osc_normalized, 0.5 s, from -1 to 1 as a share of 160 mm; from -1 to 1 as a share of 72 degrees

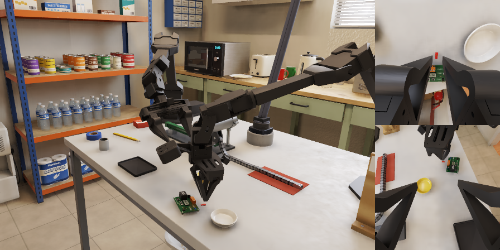R 432 23 979, 7 72 -69, 98 -16 -7, 66. L 475 171 879, 2 0 -100, 44 90 1, 16. Camera 915 603 1256, -63 -71 -31, -75 66 2

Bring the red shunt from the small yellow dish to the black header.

[0.000, 0.000, 0.000, 0.000, 0.000, 0.000, -1.00, -0.011, -0.010, -0.092, 0.013, 0.022, -0.013, 0.52]
